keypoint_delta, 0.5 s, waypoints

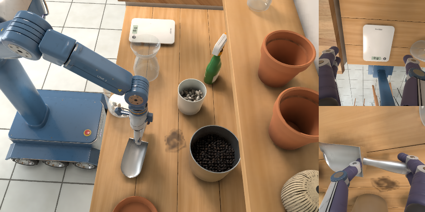R -54 889 432, 1 99 -14, 20 13 97, 71, tips 0 -26 152, 12 59 146, -12 65 145. L 28 690 1059, 2 100 0, -5 0 -100, 126, tips 0 75 145, 12 -74 147, -12 -74 147. Camera 950, 1 85 53, 100 -2 0

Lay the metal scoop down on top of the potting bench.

R504532507500486488489501457t500522494i499488502m500483503 L500501500498499500498499500
